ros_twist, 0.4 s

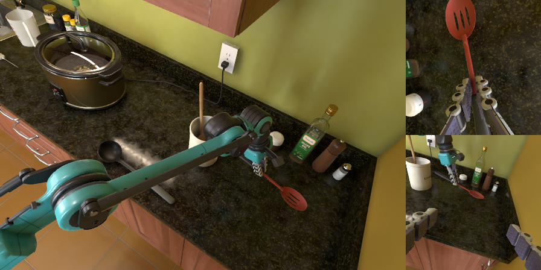R 401 -354 241, 92 10 -38, 12 -99 2, 116. L 775 -199 105, 18 -28 -94, -96 14 -23, 8. Camera 275 -199 793, 57 27 -77, 54 -84 10

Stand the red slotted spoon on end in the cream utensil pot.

right_twist: {linear: {x: 0.000, y: 0.000, z: 0.000}, angular: {x: 0.00, y: 0.00, z: 0.00}}
right_gripper: {position: 0.116}
left_twist: {linear: {x: -0.020, y: 0.069, z: 0.161}, angular: {x: 0.58, y: -0.28, z: -0.11}}
left_gripper: {position: 0.000}
